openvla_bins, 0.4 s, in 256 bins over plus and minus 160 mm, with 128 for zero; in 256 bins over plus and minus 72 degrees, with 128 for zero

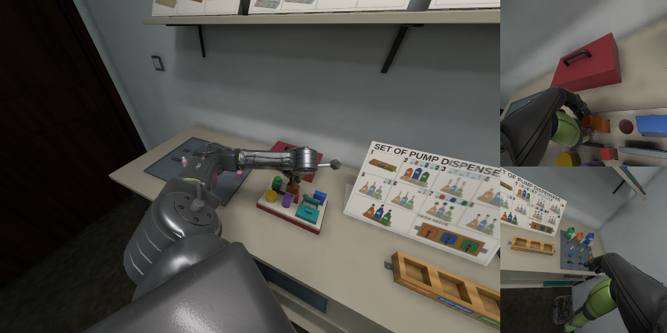R 443 227 -72, -1 76 64, 85 -34 41, 96, tips 15 -12 123, 21 106 124, 4 106 125, -13 107 122, -28 104 102. L 181 65 691, 1 76 65, -3 65 -76, 19, tips 15 -29 125, 24 -65 125, 7 -61 126, -10 -40 66, -21 -39 59. Base. Head 58 40. Camera 590, 0 -76 -65

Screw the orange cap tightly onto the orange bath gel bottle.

128 128 128 128 128 128 255 128 128 128 128 128 128 128 128 128 128 128 128 128 128 128 128 129 129 128 141 139 5 128 122 125 127 131 127 128 131 126 128 128 124 129 128 124 128 128 128 128 128
